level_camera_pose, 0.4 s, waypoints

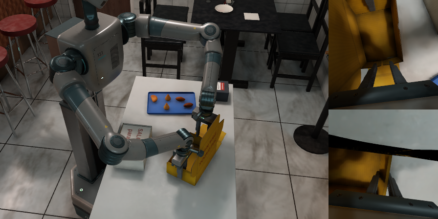R 92 1339 997, 1 100 1, -52 1 -85, 27. L 209 1287 1200, -1 100 0, -84 -1 54, 46. Base. Camera 1371, 0 67 74, 100 0 0
R523835499501600501448501415027 L552822550499600500416499554046 B500500500

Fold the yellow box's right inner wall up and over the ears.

R522834498501600501448501415022 L552825551500600500416500554047
